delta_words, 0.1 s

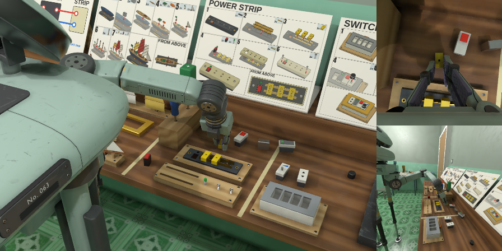R 94 762 1068, 16 89 42, 94 0 -35, 17. Base. Camera 795, -1 55 84, 100 1 0

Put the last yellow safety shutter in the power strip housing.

R up 28 near 3 tipaway 0 close 17 B500500500
